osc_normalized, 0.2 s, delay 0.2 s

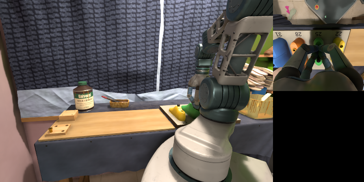R 103 -338 96, -1 0 -100, 100 -8 -1, 1, tips 0 -10 158, 11 0 158, 0 10 158, -11 0 159. Base. Camera 55 339 324, 51 -82 -25, -85 -53 1

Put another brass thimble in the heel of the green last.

[-0.002, 0.004, -0.014, 0.000, 0.000, 0.000, 1.00, 0.000, 0.006, 0.000, -0.013, 0.000, -0.007, 0.000, -0.014, -0.007, 0.015, 0.000, -0.008, 0.000, 0.000, 0.000]
